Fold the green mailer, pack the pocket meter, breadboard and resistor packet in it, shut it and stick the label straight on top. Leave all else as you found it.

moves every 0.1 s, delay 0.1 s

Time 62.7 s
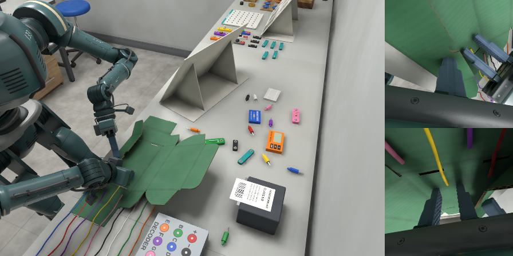C543 R449690396524576560406501535024e381623319 L436686409523578441523437426000e431654515

hold
hold
hold
hold
hold
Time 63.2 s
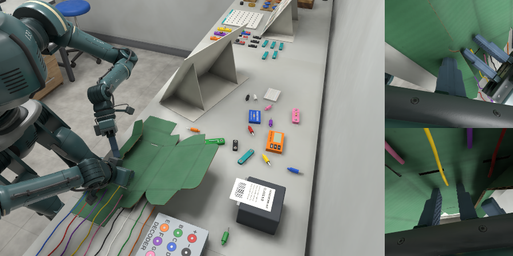C543 R449690396524576560406501535024e381623319 L436687409523578441523437426000e431654515

R503491492502501500540
R509476480505504499540
R512465465509511496540
R508468456512517494540
R504479450515522492540
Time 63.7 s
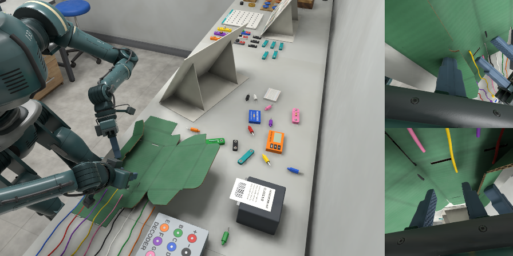C543 R452680386533570564411501545050e369621314 L437687408524577441522437426000e431654515

R501491450516525490540
R501512460514521490540
R502529474511515490538e480521501
R508532494508504493500
R516520514505493495500
